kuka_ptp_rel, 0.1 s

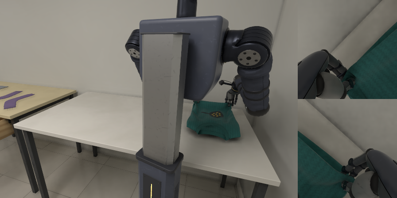R joints 34 13 -25 76 23 -70 1, 636 -141 108, -6 -2 -100, 94 34 -6, 2, tips 13 42 123, 26 57 126, 4 61 127, -13 52 122, -28 53 110. L joints 47 21 -66 88 20 -78 64, 578 62 107, -6 0 -100, -100 -7 6, 0, tips 21 -46 121, 15 -62 126, 3 -57 125, -13 -52 122, -27 -55 109. Torso joints 816. Base. Camera -588 -246 539, 80 50 -34, 54 -84 1

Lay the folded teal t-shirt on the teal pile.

R: PTP_REL {A1 1.03, A2 -0.72, A3 -0.10, A4 -2.47, A5 0.29, A6 0.62, A7 -0.47}
R: GRIP(0.0)
L: PTP_REL {A1 0.30, A2 -0.55, A3 0.18, A4 -1.93, A5 0.89, A6 0.69, A7 -1.01}
